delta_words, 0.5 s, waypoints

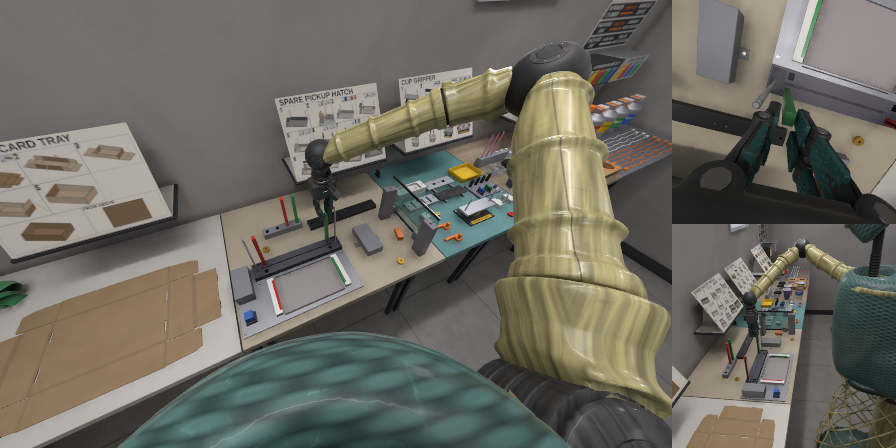R -45 577 575, 0 100 1, -91 1 -41, 20. Base. Head -11 48. Camera 761, 0 75 67, 100 0 0

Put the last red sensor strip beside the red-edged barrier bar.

R left 2 up 20 away 1 cw 3 open 1 B500500500
